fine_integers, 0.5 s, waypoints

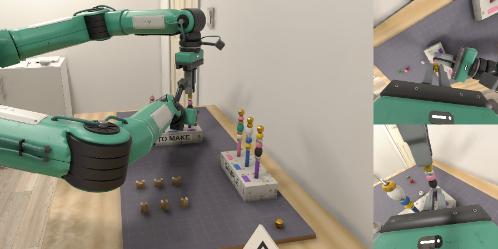R 712 140 84, 50 76 -41, 83 -55 -1, 8. L 715 143 182, 0 0 -100, -57 -82 0, 15. Base. Camera 497 -869 450, 19 92 -35, 98 -20 0
71237,13962,8430,-20067,-10690,-12955,837,71460,14291,18169,29950,-9460,-9,1473,0,0,0

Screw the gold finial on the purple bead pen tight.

71281,13924,8383,-20048,-10655,-12980,0,71519,14381,18265,31372,-1100,-28,2973,-3,2,-2
